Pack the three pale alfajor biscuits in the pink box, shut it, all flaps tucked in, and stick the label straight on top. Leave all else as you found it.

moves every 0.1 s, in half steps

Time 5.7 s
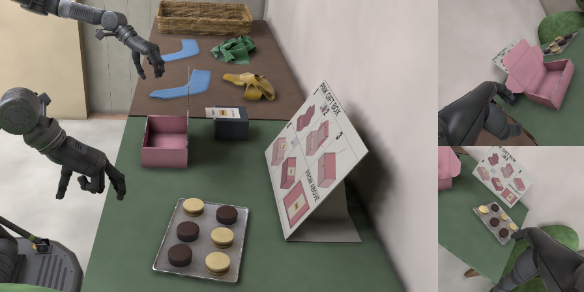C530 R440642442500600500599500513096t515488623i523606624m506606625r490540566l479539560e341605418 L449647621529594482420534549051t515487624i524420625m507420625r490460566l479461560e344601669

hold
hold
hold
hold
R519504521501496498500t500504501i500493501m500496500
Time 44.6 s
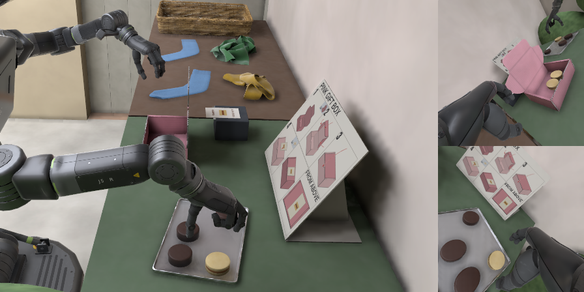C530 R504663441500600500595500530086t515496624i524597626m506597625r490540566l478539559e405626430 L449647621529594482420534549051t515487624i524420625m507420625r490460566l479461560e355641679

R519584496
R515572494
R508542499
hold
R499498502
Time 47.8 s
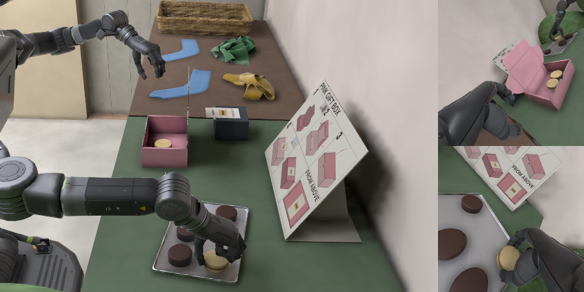C530 R506680441500600500596500529050t515513624i524577625m506578625r490541559l479541553e406632431 L449647621529594482420534549051t515487624i524420625m507420625r490460566l479461560e355641679

R487390525501498498500
R470402554500496500500r499501498l500501498
R452432588500496500500e477474478
R439464616500494500500e472484477
R431482628500494500500e480492483
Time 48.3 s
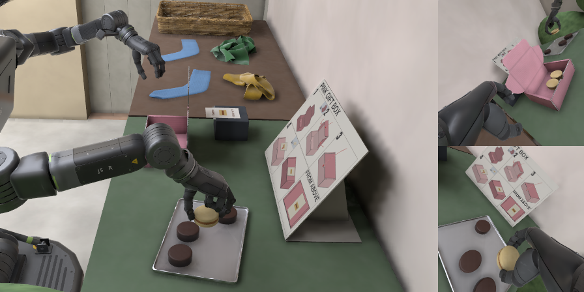C530 R500661454501600500595500531050t515513624i524577625m506578625r490542556l478542551e401625427 L449647621529594482420534549051t515487624i524420625m507420625r490460566l479461560e355641679

R430490632502494501500e492496494
R432494631502494501500e502498501
R433496629502494501500e512496510
R431496628502494501500
R432494631500492500500
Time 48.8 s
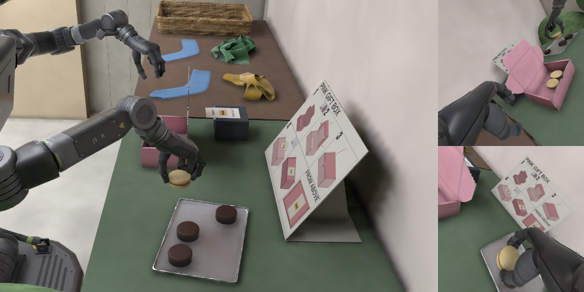C530 R483659487500600500593499536050t515513624i524577625m506578625r490542556l478542551e402624427 L449647621529594482420534549051t515487624i524420625m507420625r490460566l479461560e355641679

R433494629500494500500
R437496633502494501500e552492549
R447496634502494501500
R456494639
R469494642
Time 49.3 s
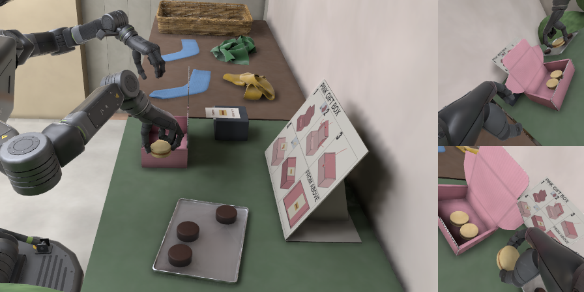C530 R467659521500600500591500541050t515513624i524577625m506578625r490542556l478542551e415623441 L449647621529594482420534549051t515487624i524420625m507420625r490460566l479461560e356641679

R481496644e571488615
R492498643e561486623
R498496645e552488633
R501496645e541492637
R501500642e530494638
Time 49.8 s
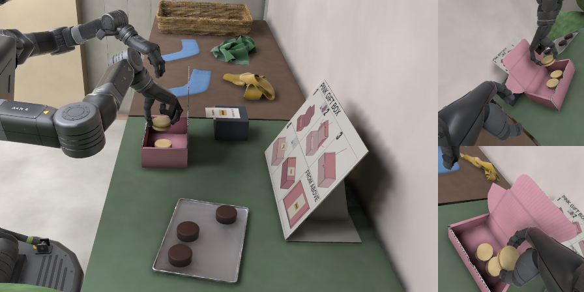C530 R464658562500600500591500541050t515513624i524577625m506578625r490542556l478542551e430620473 L449647621529594482420534549051t515487624i524420625m507420625r490460566l479461560e355641679

R500506633e517498632
R499522607
R500544565
R501548524
R500528503
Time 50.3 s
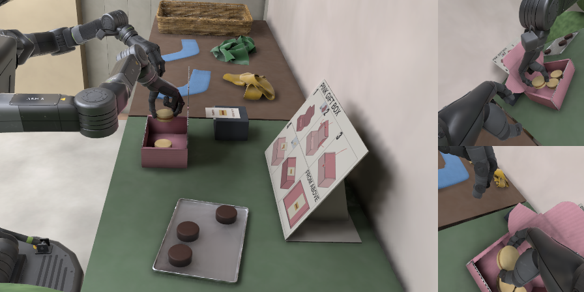C530 R464666585500600500591500541050t515513624i524577625m506578625r490542556l478542551e432623495 L449647621529594482420534549051t515487624i524420625m507420625r490460566l479461560e356641679

hold
hold
hold
hold
hold
hold
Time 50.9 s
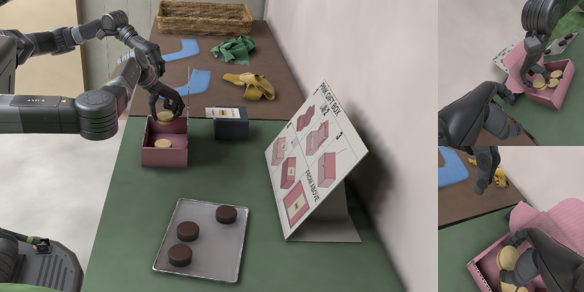C530 R465667585500600500591500541050t515513624i524577625m506578625r490542556l478542551e432624495 L449647621529594482420534549051t515487624i524420625m507420625r490460566l479461560e355641679

R500498494
hold
hold
hold
R498518499
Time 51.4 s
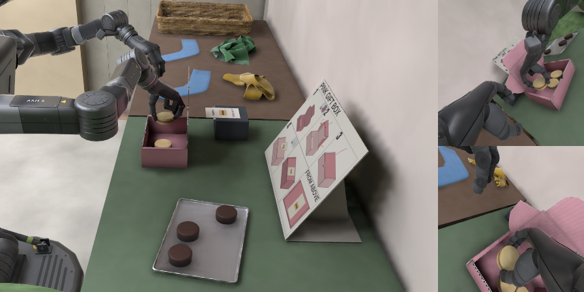C530 R465667584500600501591500541050t515513624i524577625m506578625r490542556l478542551e432624494 L449647621529594482420534549051t515487624i524420625m507420625r490460566l479461560e355641679

R498542499
R497558497
R498558499e497526503
R498548499
R498534499
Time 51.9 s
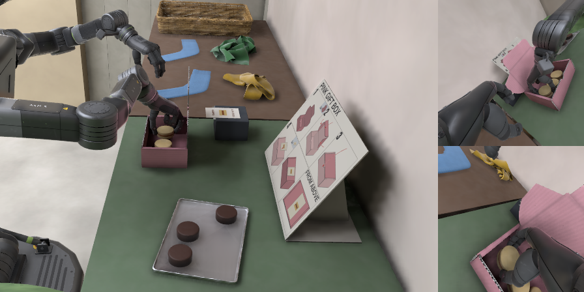C530 R465681584500600500591500541050t515513624i524577625m506578625r490542556l478542551e432630494 L449647621529594482420534549051t515487624i524420625m507420625r490460566l479461560e355641679

R497524497
R498520499
R498510499
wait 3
Rt500505500i499498500m500497500
Rt500499500i500499500m500499500
Ri500501500m500501500
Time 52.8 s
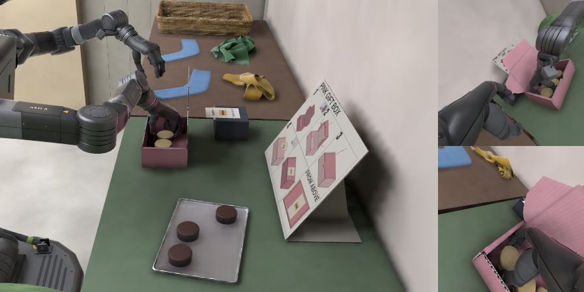C530 R465685584500600501591500541052t515511624i524577626m506579626r490542556l478542551e432633494 L449647621529594482420534549051t515487624i524420625m507420625r490460566l479461560e355641679

Rt500499500i500502500m500502500
Rt500498500i500503500m500503500
Rt500497500i500503500m500503500
Rt500495500i500507500m500505500r500500503l500499503
Rt500498500r500499503
Rr500499507l501498506
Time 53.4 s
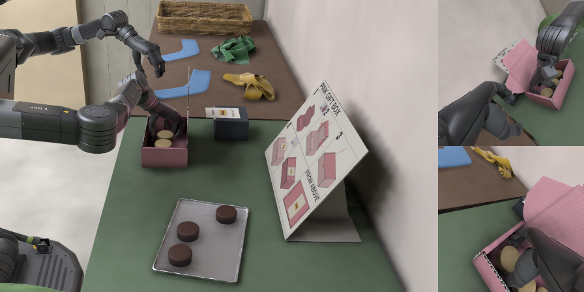C530 R465685584500600500591500541063t515507624i524585626m507585625r490541559l478541553e432633494 L449647621529594482420534549051t515487624i524420625m507420625r490460566l479461560e355641679

Rt500501500l500499503
Rl500500503
Rr500500502l500500502
R500482497r500500502
R500452497r500500502
R498428499l501500501
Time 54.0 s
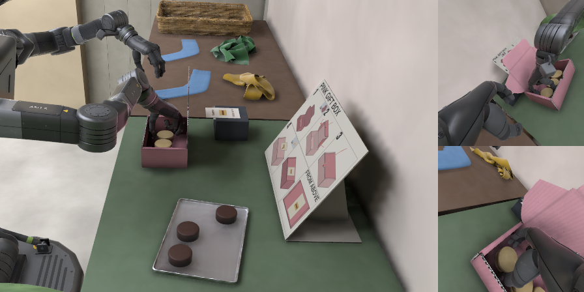C530 R465681584500600501591500541063t515508624i524586626m507585625r490541565l478540558e432631494 L449647621529594482420534549051t515487624i524420625m507420625r490460566l479461560e355641679

R497422497
R497442497l500499501e503464505
R498470499l500499501e502478507
hold
hold
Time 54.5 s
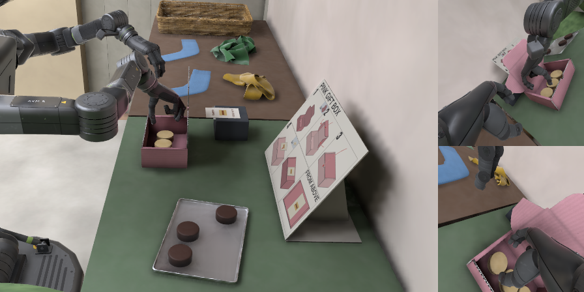C530 R465670584500600500591500541063t515508624i524586626m507585625r490541566l478539560e432625494 L449647621529594482420534549051t515487624i524420625m507420625r490460566l479461560e355641679

hold
R494466485501506496500t500503500i500498500m500497500 L504504480501520498500t500497500i500503500m500503500
R489432473502512491500t500509500i500492500m500491500 L509514461503542500500t500495500i500505500m500505500
R487400463503516487500t500512500i500488500m500488500 L515520448502554501500t500495500i500505500m500505500
R484386457504518485500t500511500i500488500m500488500e495438475 L515522445503556503500t500496500i500505500m500505500
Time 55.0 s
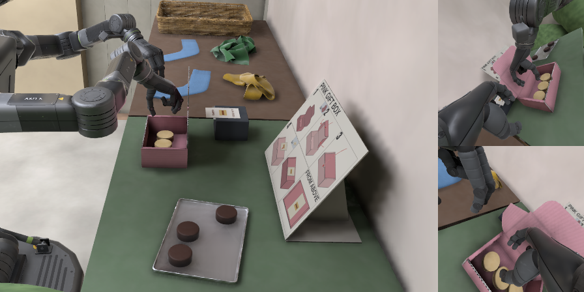C530 R463659580505600501593494535048t515515624i524578626m507577626r490541566l478539560e432620491 L451650615524594477433533566043t515483624i524424625m507424625r490460566l479461560e363645676

R485372453504520485500t500510500m500494500e491426474 L516522443502558501500t500496500i500505500m500505500
R493374452504522485500t500502500i500494500m500495500 L516520443503558500500t500496500i500504500m500504500
R515378455504524485500t500502500 L516522443503560500500t500499500i500501500m500501500
R539388454502526486500i500498500 L516524443502558501500t500493499i500504499m500504499r500500499l500500499
R565406458500526487500t501506499i499497499m500497499r500500499l500500499 L514532449502552501500t500498500i500501500m500501500l501500500
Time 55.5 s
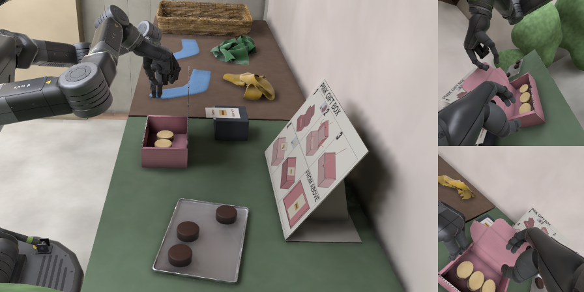C530 R466628569519598503597481515031t515523624i524569626m507569626r490541566l478539560e429603486 L455656601509595469474532591033t515478624i524430625m507429625r490460566l479461559e383651663

R577430465501524490500t500500499i500499500m500499500r500499500l501500500 L511540457503542500500t500495499i500503499m500503499
R575468479501516493500t500504499i500498499m500498499l501500500e497486513 L505548473503526500500t500501500i500499500m500499500l500500501
R563498490t500500501i500501500m500501500r500500501e501500511 L502550488
R537508497t500500501 L498534499i500498501
R514502499
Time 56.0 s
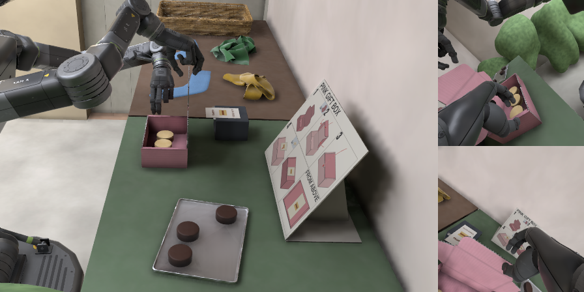C530 R483620564524597501597476504026t515526624i524567625m507567625r490540566l479539559e429600488 L457667595502595470493530595030t515476624i524430625m507430625r490460566l479461560e389655656

hold
L497496497500500500500
hold
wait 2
L500496497
R496498499
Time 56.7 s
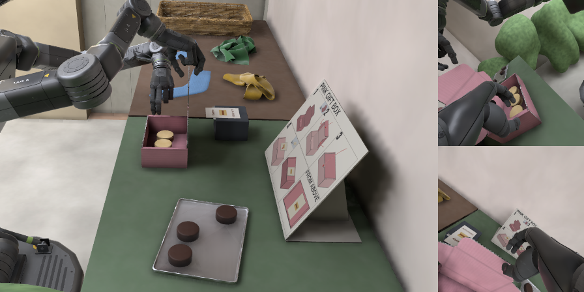C530 R483621565524597501597476504028t515525624i523568625m507568625r490540566l479539559e429600488 L457668595502595469493531595031t515476624i524429626m507430625r490460566l478461560e389655656

hold
hold
hold
R500514497t500505500i500496500m500496500 L497514497t500496501i500506500m500504501
R500530497 L497530497
R500540497t500505500i500496500m500495500 L497540497t500495500i500506500m500505500
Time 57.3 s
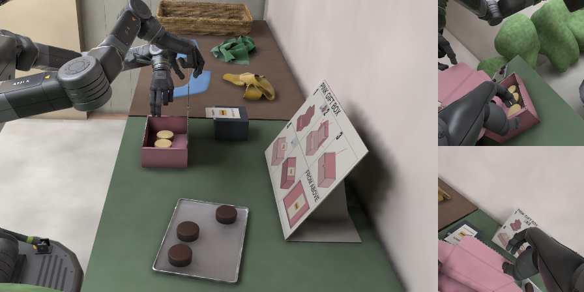C530 R483624565524597501597476504021t515529624i523565625m507565625r490540566l479539559e429602488 L456671595502595469493531595025t515474625i524434626m507433626r490460566l478461560e388656655

R500534497t500505500i500496500m500495500 L498534499t500494500i500506500m500506500
R500520497500502500500i500496500m500495500 L498522499t500495500i500506500m500506500
R498506496t500504500i500496500m500495500 Lt500495500i500506500m500506500
R497498497t500505500i500496500m500495500 Lt500495500i500506500m500506500
Rt500505500i500496500m500495500 Lt500500499i500506500m500506500
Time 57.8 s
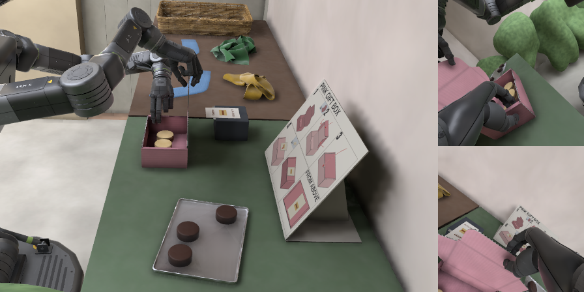C530 R483629565524597501597476503010t515534625i524560625m507559625r490540566l479539559e430605487 L457676595502595469493531595011t515468625i524442626m507441626r490460566l478461560e387658655

Rt500505500i500496500m500495500 Li500507500m500506500
Rt500505500i500495500m500495500 Lt500497499i499502499m500502499
Rt499500500i500495500m500498500 Lt501481495i498507496m499506496r500500499l500499498
Ri500495500m500500499 Lt503468487i496513493m499511492r500500497l501500497
Rt500510497i499497499m499495498r500500499 Lt505461481i496518491m498517490l501499497
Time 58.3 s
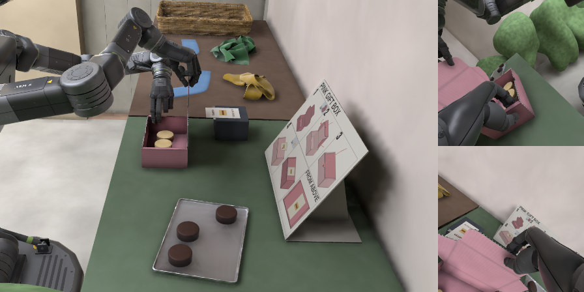C530 R483629565524597500597476503001t515537625i524553626m507554626r490540566l479539559e430605487 L456676595502595470493530595004t515465624i524445626m507444625r490460564l479461558e387658655

Rt503526490i498492496m499489495r500500497l500500498 Lt505464482i496519491r500500497l501499497
R491500498501500490500t505537481i496486492m498483491l500500497 Lr500500497
R480502496502500470500t506537479i496483491m498481488r500500497 Ll500500498
R470506495503500456500t505536480m497480488r500500497l501501497e499504476 Lr500500497l500500498
R467512496503500450500i497482491r500500497
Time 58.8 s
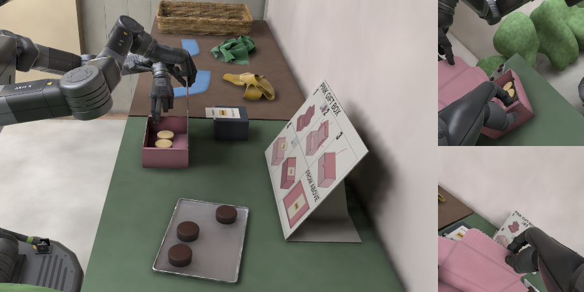C530 R481629564541591502591459503000t514542624i522554625m507554626r490540562l479539556e430605484 L457676595502595470493530595003t515463624i522445626m508444625r490460560l479460554e387658655

R467520496501500449500r500500497l501501498 Lr500499497l500499498
R469532497501500449500i496482491r500500497l500500498
R472542500501500449500
R477552499500500450500t504534481r500501497l500500498e509538518 Lm496518490r499499499l500499498
R487558497500500450500e508540525
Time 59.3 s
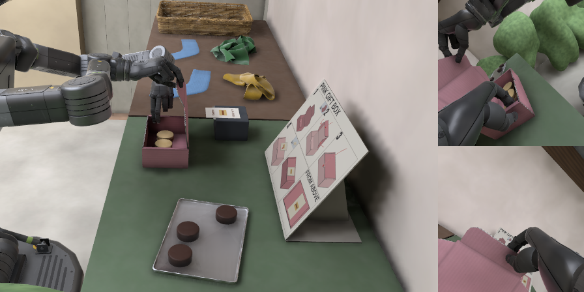C530 R475632564575566503566425502000t515545623i523556626m507556627r490540559l479540553e431610484 L456676595502595470493530595003t515463624i522445626m508444625r491459557l479459552e388658655

R497560497499500452500e508544528
R505560497499500452500t505531482m497477487r500501499l500501499e508558528 Lm496518489r500499499
R510554498500500450500e506578524
R513550498502500452500t505534480i497480491m497479488r499501499e501592517
R517548499502502454500e497596513
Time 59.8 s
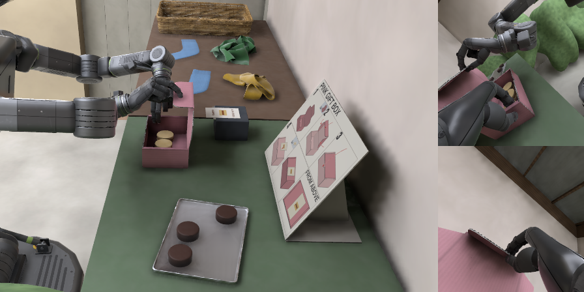C530 R475641564596527504527404501000t515544624i522556625m507556626r490542556l478541551e432625490 L456676595502595470493530595003t515463624i522445626m507444625r490458556l478458551e388658655

R514540499501500464500t505535479i496482492m497479489r500502499l500501500e494578510
R507528501499500483500e496544505
R502516501
hold
hold
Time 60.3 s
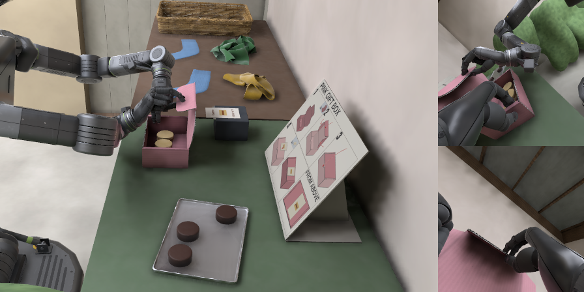C530 R477645564600504504505400499000t516542624i528555625m508557627r490543556l478542551e432635491 L456676595502595470493530595003t515463624i522445626m507444625r490458556l478458551e388658655

hold
R492500501496500517500t503530484i493485493m497483491e499504486 Lt504472488i498516493m498515492
R483488499495500530500t501512495i497494498m499493497e498506472 Lt501489496i500506498m499506497
R477478499496500539500t500499500i501500500m501500500e497506466 Lt500501500i500499500m499500500
R480472499496500541500t501499500i501501500m501502500e498506472 Lm499499500
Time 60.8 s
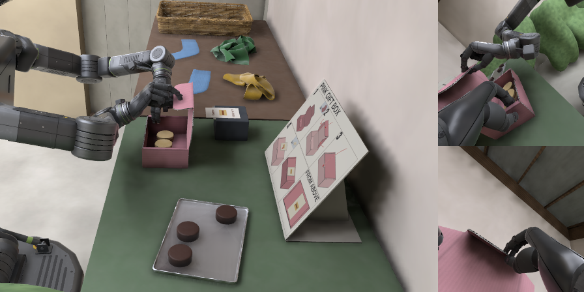C530 R475643564598519504519402500000t516541624i527556625m507556626r490544556l478542551e431636487 L456676595502595470493530595006t515465624i523444626m508444625r490458556l478458551e387658655

R483464499497500547500t500499500i501502500m500503500 Lt500501500i499498500m500498500
R485458493496498551500t500499500i500502500m500503500 L498492499t500501500i499498500m500498500
R478450473495492553500t500494500i500504500m500505500r500499501l500500501 L497466497498498499500t500504500i499494500m500495500r500500501l500500501
R474446450495484553500t500489500i498510499m499508499r500498504l501498503e492454425 L497438500498494499500t500510500i501490500m499490500r500500503l500502504
R485454419490476549500t499485500i497514499m499511499r500499503l501497504e476452383 L497422519498480499500t500514500i501488500m499486500r500501503l500501503e490466528
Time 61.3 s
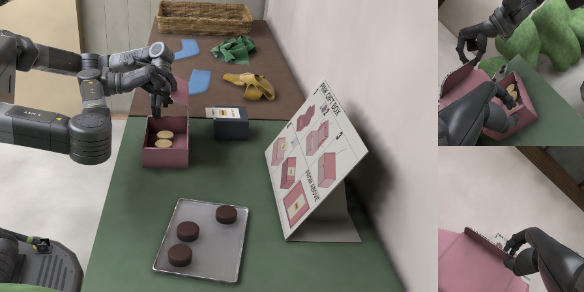C530 R469634560580559507559419506013t516535624i527562625m507563626r490542557l478541552e431630476 L457670595503595469492531595018t515470624i522437626m508437626r490458557l478459552e388657656

R505466397485470545500t499483500i499516500m499514499r500498506l500499504e456458353 L499418541498462499500t500516500i502483500m499484500r500502507l501502505
R539484389480470536500t499483500i498515501m500514500r500499504l500499503e439468349 L504420561497444497500t500512500m499487500l500500503
R566500394477472530500i498508501m500509500r500500504 L511426567495434496500r500500504l500500503
R584512401475474526500i498503500r500500502l500500502 L526434559495434493500r500500502l500500502
R588522412477476525500r500500502l501500502 L544438545499436489500r500500502
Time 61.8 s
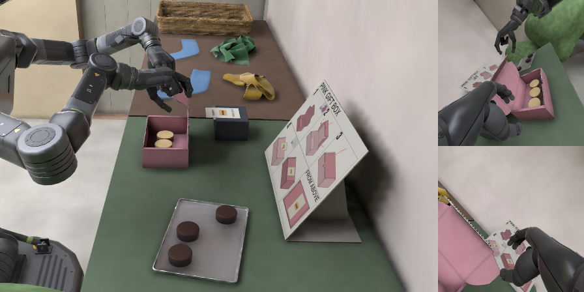C530 R479632534555583510576445535051t515514624i524580626m507580625r490541564l478539557e418622444 L460651609520594472451534580051t515487624i523420626m506419626r490459564l478460558e377648668

R579538441483482517500r500500502 L563438527502438486500
R561556478491490511500r500500502l500500502 L575440516504442483500l501500501
R542568509r500499501l500500501 L584448508505442481500
R530560523 L585460501505446481500
R514538517498500499500 L573492488503460484500l500501501
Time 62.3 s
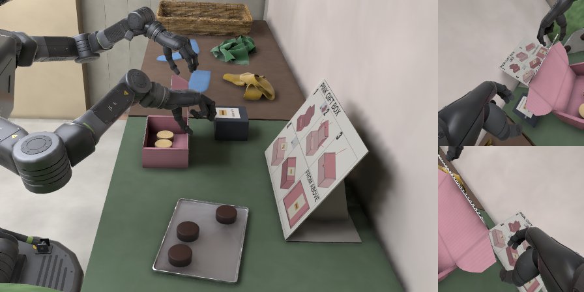C530 R494645529547588508577455546052t515513624i524580625m507580625r490540566l479539559e417626444 L480638614543590491423542548052t515487624i524420626m506419626r490460566l479460559e383642666

L558526478503476490500
R497500500 L542550472502488494500
L529550475
L514534483
L504514493500500500500
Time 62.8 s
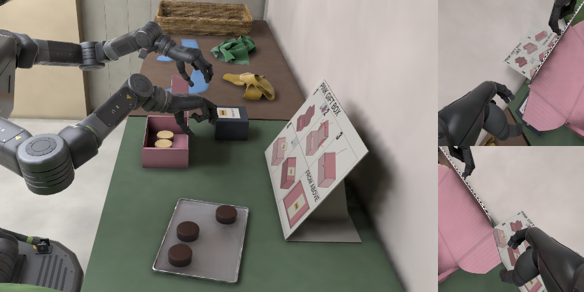C530 R494647530547588507576455546052t515513624i524580625m507580625r490540566l479539559e418627445 L491647609548588497420545539052t515487624i524420626m506419626r490460566l479461560e389648659

hold
hold
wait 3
L499498502
hold
hold
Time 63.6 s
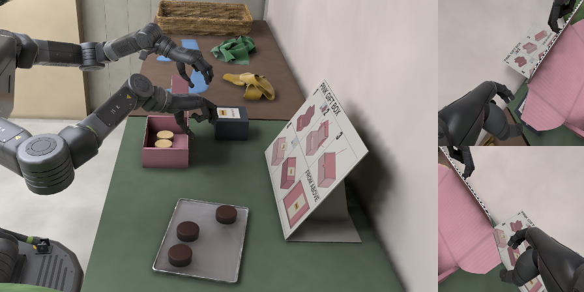C530 R494647530547588507576455546052t515513624i524580625m507580625r490540566l479539559e418627445 L491647610548588497420545539052t515487624i524420626m506419626r490460566l479461560e389648659

L497498500
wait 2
R500498513500498503500e508490512 L496500486500498503500
R495500525499498507500 L492500475499498507500
R482500524 L481500473
R469498515500500503500 L469498481
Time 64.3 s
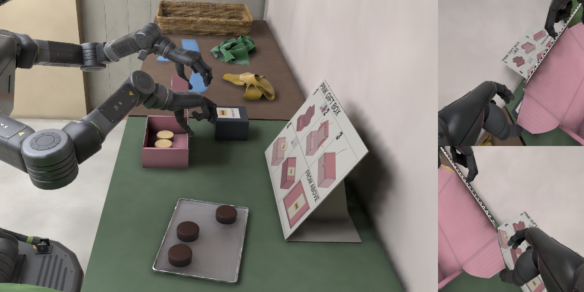C530 R493648534544589507578458547052t515513624i524580625m507580625r490540566l479539559e420625447 L489648606545589497418542538052t515487624i524420626m506419626r490460566l479461560e390648658

R460496513 L462498483
R459496515 L460498479
R461498522t504502500 L464498472t503498500
R464498527t507504500 L467498467t506497501
R468498535t510506501 L474498460t510494501
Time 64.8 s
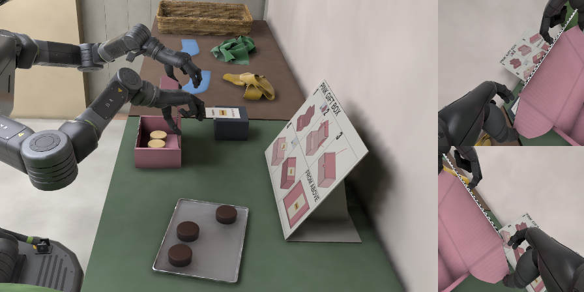C530 R484648537544590507578458547058t504507623i524580625m507580625r490540566l479539559e419626447 L481648602545589498418542539058t505493623i524420626m506419626r490460566l479461560e387649660

R471496544t515509501 L477498452t514491502
R478498547t517511501 L484500450t517489501
R485500542t508505500i500499500m500499500e520496535 L492500457t511492500e520500483
R491498539t499507500i500495500m499496499r500500499l500500499e518494534 L495498459500500500500t500496499i500504499m500503499
R490498533501500496500t499511499i500493499m499493498r500500497l501500497e514498527 L493496462500500497500t498493499i500506499m500506499r500500497l500499498
